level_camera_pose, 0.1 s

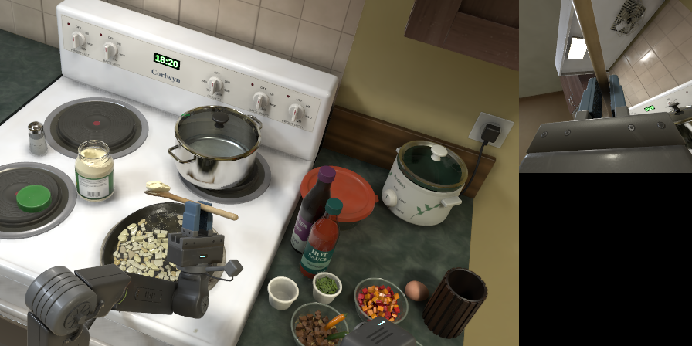R 5 774 747, -4 -80 60, 82 31 47, 16. Camera 1060, 10 66 74, 99 -16 0
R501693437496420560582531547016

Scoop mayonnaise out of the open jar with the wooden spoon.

R502687436499417555581532550000
